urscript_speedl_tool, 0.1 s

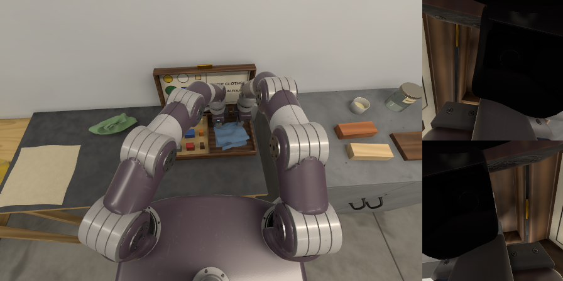R 137 800 552, -5 100 0, -7 -1 100, 3. L 34 801 542, 7 100 1, 8 1 -100, 2. Base. Head 0 60. Camera 830, 0 87 49, 100 0 0

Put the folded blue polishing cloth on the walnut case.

speedl(in_tool([0.000, 0.015, 0.002, 0.00, 0.00, 0.00]), a=5) # right
rq_move(255) # right
speedl(in_tool([-0.007, -0.019, -0.004, 0.00, 0.00, 0.00]), a=5) # left
rq_move(255) # left
set_base([0.000, 0.000, 0.00])
set_head([0.00, 0.00])
